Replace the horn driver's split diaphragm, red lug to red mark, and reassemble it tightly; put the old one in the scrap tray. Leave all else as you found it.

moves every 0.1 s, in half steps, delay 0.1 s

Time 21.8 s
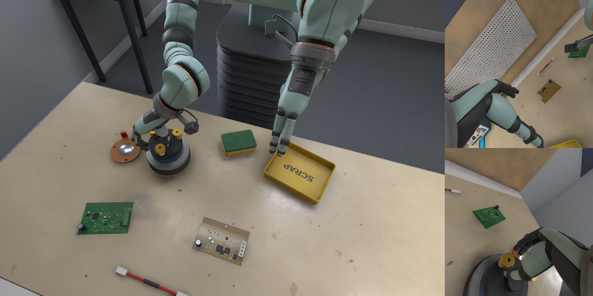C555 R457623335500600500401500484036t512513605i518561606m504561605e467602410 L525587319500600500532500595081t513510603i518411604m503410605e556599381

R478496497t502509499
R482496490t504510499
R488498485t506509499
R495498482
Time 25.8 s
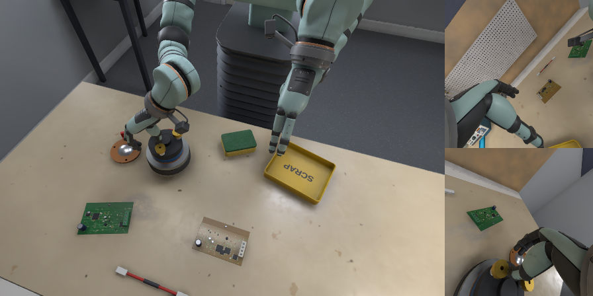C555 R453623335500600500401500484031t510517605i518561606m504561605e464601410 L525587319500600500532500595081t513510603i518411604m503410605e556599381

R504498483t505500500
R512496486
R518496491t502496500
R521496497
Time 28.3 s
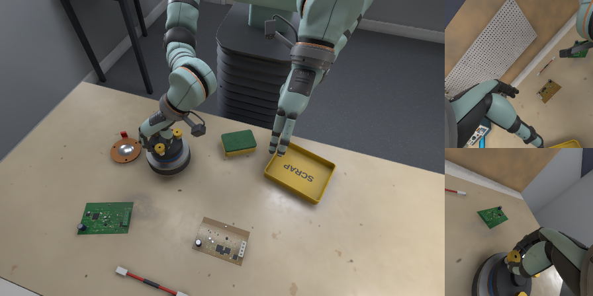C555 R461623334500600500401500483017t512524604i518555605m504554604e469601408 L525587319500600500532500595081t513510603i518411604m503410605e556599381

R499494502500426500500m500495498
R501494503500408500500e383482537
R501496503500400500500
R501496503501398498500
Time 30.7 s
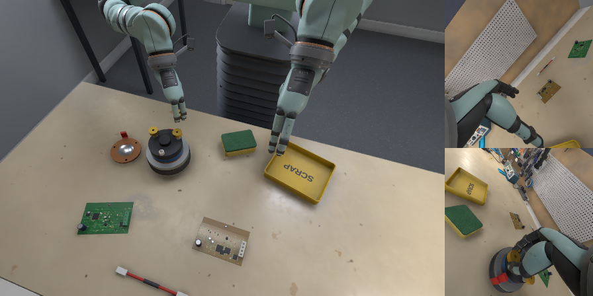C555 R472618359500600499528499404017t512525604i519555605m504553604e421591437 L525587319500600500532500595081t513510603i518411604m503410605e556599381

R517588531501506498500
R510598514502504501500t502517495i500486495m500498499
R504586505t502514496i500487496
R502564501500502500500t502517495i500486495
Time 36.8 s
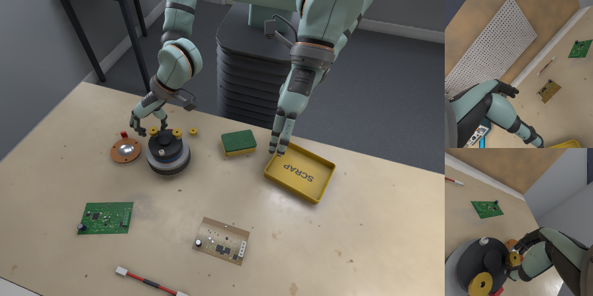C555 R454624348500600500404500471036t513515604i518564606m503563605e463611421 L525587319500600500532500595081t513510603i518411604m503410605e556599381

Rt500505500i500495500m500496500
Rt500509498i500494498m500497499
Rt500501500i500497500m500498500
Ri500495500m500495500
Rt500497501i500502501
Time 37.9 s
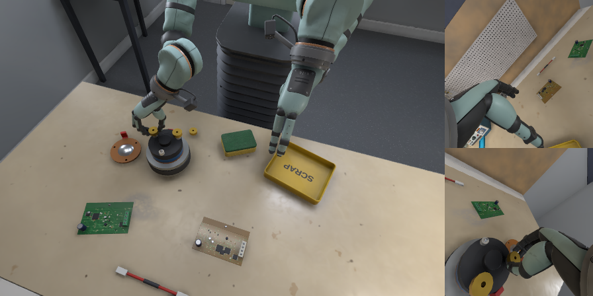C555 R455624347500600500404500471018t513524604i518555605m503554605e463611421 L525587319500600500532500595081t513510603i518411604m503410605e556599381

R501496503500492500500t501518494i499487496m501495498
R502496501500484500500t501520493i499486495m500493497e465494505
R502496501500474500500i499485495
R501494503500466500500t502522492i499484494
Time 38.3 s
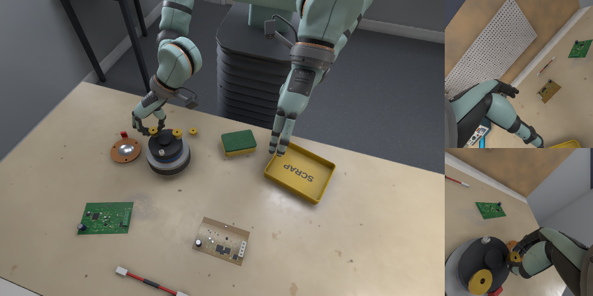C555 R455624347500600500407500463017t513524604i518554605m503554605e460610422 L525587319500600500532500595081t513510603i518411604m503410605e556599381

R501496503500456500500t502523491i499483494m500492497
R502496501500446500500t502525490
R501496503498436499500t503527489i499481493m501492497
R501496503499424497500
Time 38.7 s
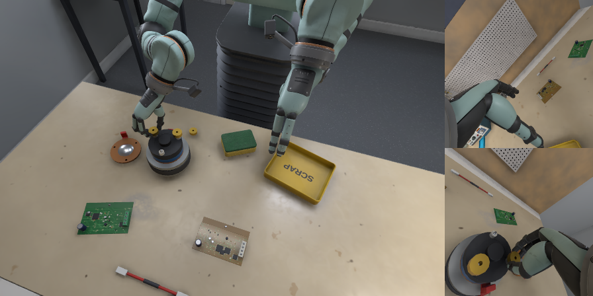C555 R455624347499600500426500432016t513524604i519553605m503553604e446607426 L525587319500600500532500595081t513510603i518411604m503410605e556599381

R501496503501410498500
R501496503500398500500
R501496503500394500500
R501496503501394498500
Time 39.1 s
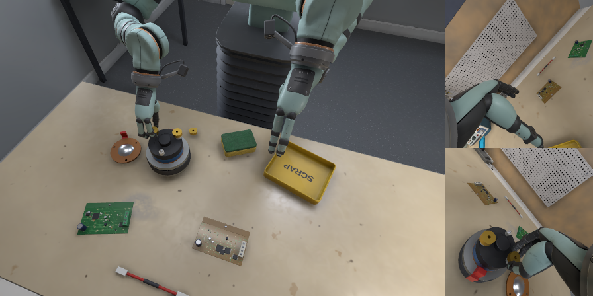C555 R455624348499600501487500401016t513525604i520553605m504554605e428598435 L525587319500600500532500595081t513510603i518411604m503410605e556599381

R501496503499392497500
R501496503499394497500e489472480
R501496503500394500500
R502496501500392500500
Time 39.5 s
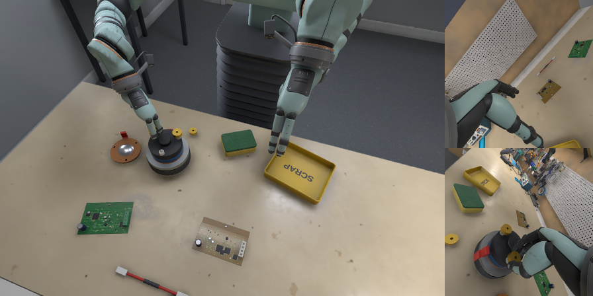C555 R455624348499600501562501422016t512525604i520553605m504554605e421589435 L525587319500600500532500595081t513510603i518411604m503410605e556599381

R502498501501392498500t505526489i496481492m500490496
R502496501501394498500
R502496501500394500500
R502496501500400500500
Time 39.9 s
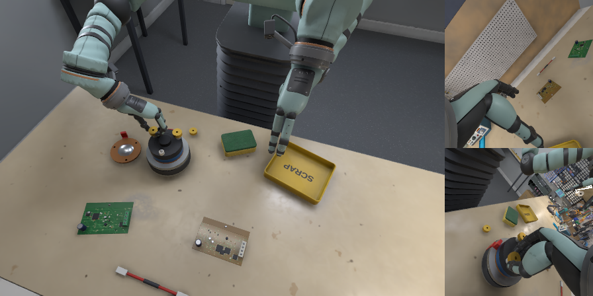C555 R454624348500600500600500492016t514525604i516554605m503553605e425583421 L525587319500600500532500595081t513510603i518411604m503410605e556599381

R502496501500438500500
hold
Rt499527489m501493497
hold
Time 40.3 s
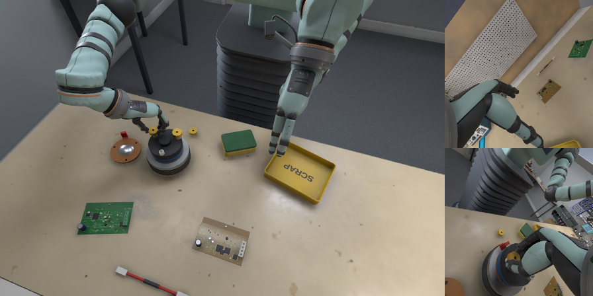C555 R455624348501600500596499529016t517524604i515554605m503552604e432578410 L525587319500600500532500595081t513510603i518411604m503410605e556599381

R501496503t498521493i501485495m501495498
R501496503499504502500t500507498i501495498m500498499
R501496503500510500500t501500500i500501500m500500499
R501496503500526500500t501499500i499501500m500501500
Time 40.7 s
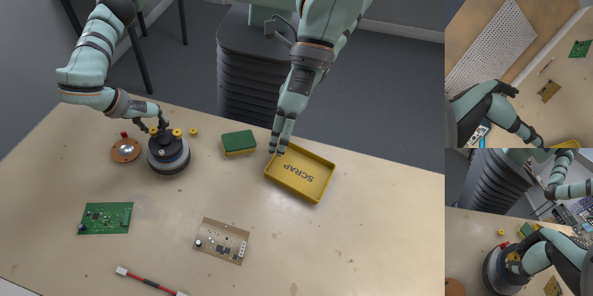C555 R454624348500600500596500527017t515524604i516555605m502553605e431578411 L525587319500600500532500595081t513510603i518411604m503410605e556599381

R501498503500546500500t501498500i499501500m500501500
R502498504500574500500t501498500i499502500m500502500e472534556
R502496501500598500500t500495500i500505500m500505500
R502496501500608500500t498496500i501505500m501506500
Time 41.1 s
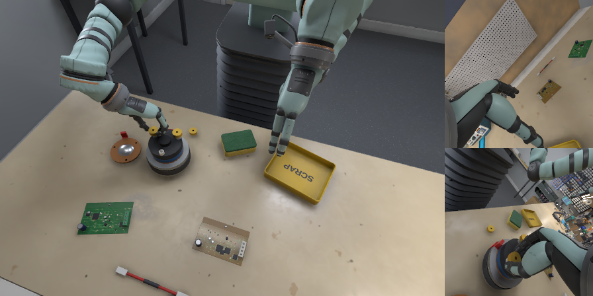C555 R454624348500600501599501483022t516521604i515557606m502555605e427583419 L525587319500600500532500595081t513510603i518411604m503410605e556599381

R502498501498610499500t497497500i502503500m501506500
R503496502497610501500i502500500m501503501e481522560
R504496501497610501500
R504496501498610499500t499500500m500499500
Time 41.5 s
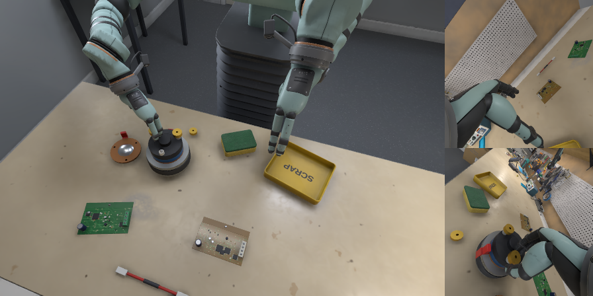C555 R454624348499600501554501416030t514518604i517561606m503562605e420588434 L525587319500600500532500595081t513510603i518411604m503410605e556599381

R504496501498610499500e523532499
R503496499500610500500
R501498498500610500500
R501496498499610502500
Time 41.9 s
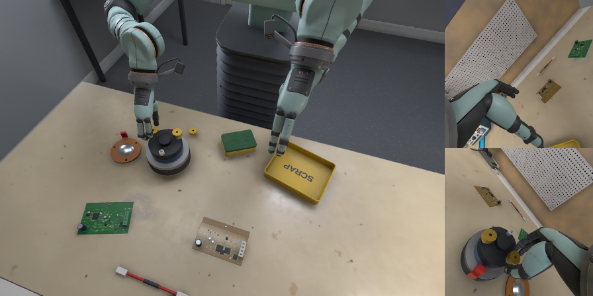C555 R454624348501600501474501403030t513518604i517561606m503561605e424594435 L525587319500600500532500595081t513510603i518411604m503410605e555599381

R503496499501610503500e603556444
R503496499501610503500
R504496501501602503500
R505498503502564504500
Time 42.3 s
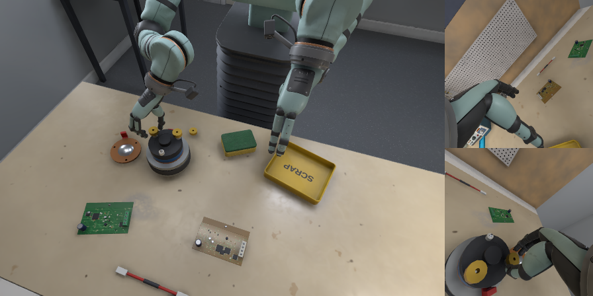C555 R454623347502600499411501454030t513518604i517560606m503561605e445605425 L525587319500600500532500595081t513510603i518411604m503410605e555599381

hold
hold
R501498503502500501500
hold
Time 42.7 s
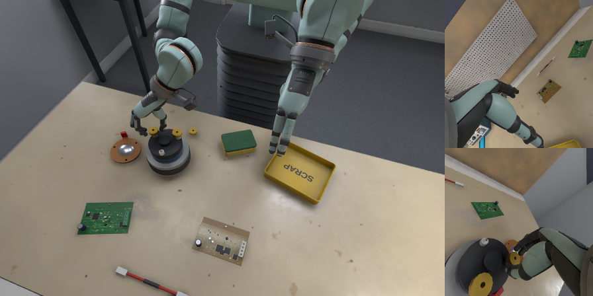C555 R454624347500600500404500471030t513518604i517560606m503561605e458609421 L525587319500600500532500595081t513510603i518411604m503410605e555599381

hold
hold
R487496505
R473496511
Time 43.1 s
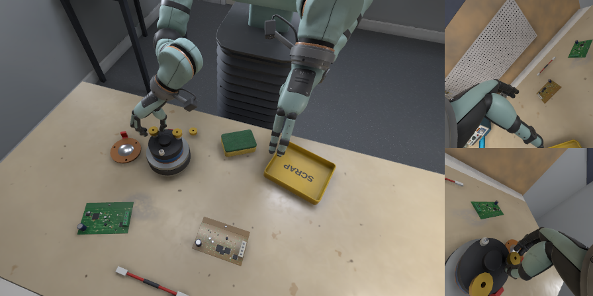C555 R454624347500600500404500471030t513518604i517560606m503561605e458609421 L525587319500600500532500595081t513510603i518411604m503410605e556599381

R473496511
R476498508
R476498500t499507499e471486500
R478498493t501510499
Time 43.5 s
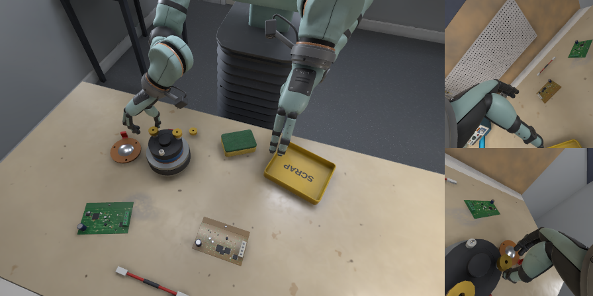C555 R449624349500600500404500471037t511511605i517560606m503561605e454609423 L525587319500600500532500595081t513510603i518411604m503410605e556599381

R485498487t503511499
R490496483t506511499
R498496482t507508500
R507498483t507504500
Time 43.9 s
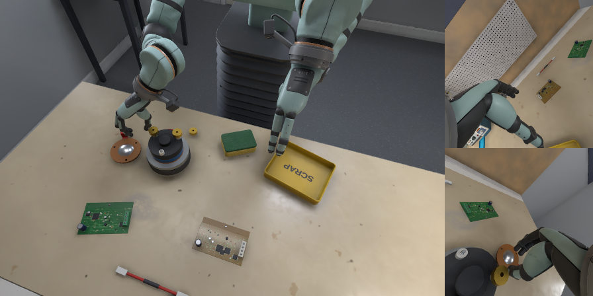C555 R445624346500600500404500471026t511521604i517560606m503561605e450606421 L525587319500600500532500595081t513510603i518411604m503410605e556599381

R515496488
R519496494t500497501
R520496499t498494501
R521496505t498492501
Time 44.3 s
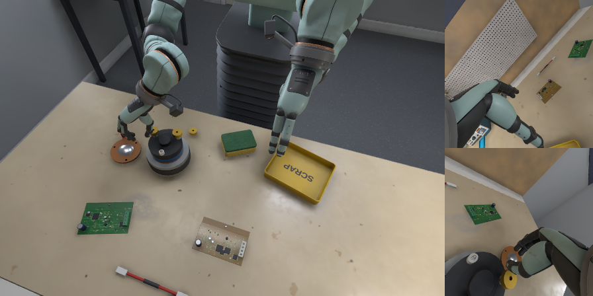C555 R448624343500600500404500471022t515526603i517560606m503561605e452605419 L525587319500600500532500595081t513510603i518411604m503410605e556599381

R522498510t497489501
R520498516t495486502
R514498522t492484502
R508498524t490483502
